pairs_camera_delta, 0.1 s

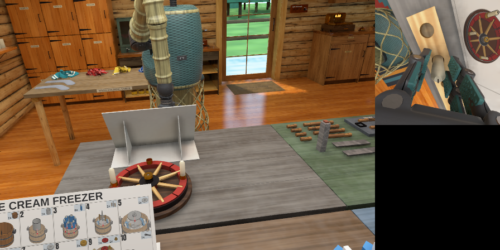R -103 17 1459, 5 90 43, -48 40 -78, 34. Base. Camera 696, -5 -90 -43

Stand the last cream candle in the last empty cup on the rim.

position x=+0 y=-1 z=+0 grip=-20
